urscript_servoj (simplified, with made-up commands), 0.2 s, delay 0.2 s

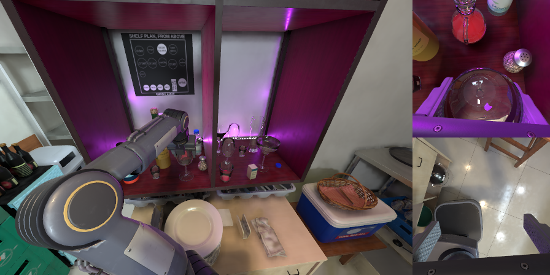R joints -13 -11 2 93 -22 93 11, 333 -269 505, 17 0 -99, 0 -100 1, 110. L joints 12 -22 -27 96 -31 66 14, 220 569 453, 24 34 -91, 82 -57 0, 73. Torso joints 591. Base. Head 58 30. Camera 19 77 840, 47 73 -50, 84 -54 0
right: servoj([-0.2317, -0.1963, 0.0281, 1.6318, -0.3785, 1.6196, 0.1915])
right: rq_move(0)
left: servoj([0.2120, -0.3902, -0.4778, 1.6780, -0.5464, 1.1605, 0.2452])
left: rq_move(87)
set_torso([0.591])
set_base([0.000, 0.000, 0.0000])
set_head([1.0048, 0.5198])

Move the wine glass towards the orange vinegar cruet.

left: servoj([0.1835, -0.2887, -0.5412, 1.5384, -0.4839, 1.1825, 0.1848])
left: rq_move(102)
set_base([0.000, 0.000, -0.0001])
set_head([1.0036, 0.5194])
